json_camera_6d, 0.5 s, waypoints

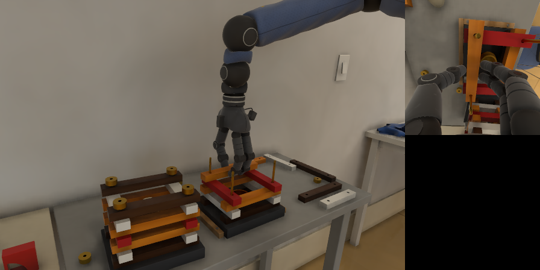R 80 90 816, -2 96 28, 53 25 -81, 29, tips 0 -26 177, 15 26 178, -15 25 178. Base. Camera 456, 2 -95 -31
{"arm": {"position": [0.080, 0.090, 0.816], "rotation": [0.846, -0.135, 0.515, 0.532, 0.250, -0.809], "gripper": 0.029, "thumb": [0.000, -0.026, 0.177], "index": [0.015, 0.026, 0.178], "middle": [-0.015, 0.025, 0.178]}, "base": [0.000, 0.000, 0.000]}

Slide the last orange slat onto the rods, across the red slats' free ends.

{"arm": {"position": [0.082, 0.064, 0.813], "rotation": [0.837, -0.151, 0.526, 0.547, 0.245, -0.801], "gripper": 0.032, "thumb": [0.000, -0.028, 0.177], "index": [0.015, 0.027, 0.178], "middle": [-0.015, 0.027, 0.178]}, "base": [0.000, 0.000, 0.000]}
